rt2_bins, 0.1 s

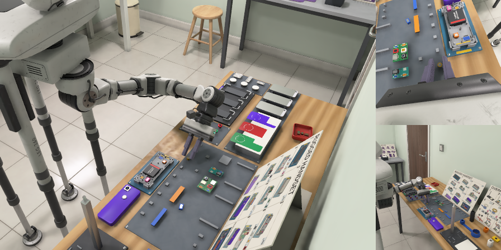R 640 38 32, -12 -70 -70, -99 17 0, 21. Base. Camera 918 -726 870, -26 71 -65, 93 37 3

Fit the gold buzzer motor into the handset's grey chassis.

0 128 128 126 128 128 128 207 128 128 128
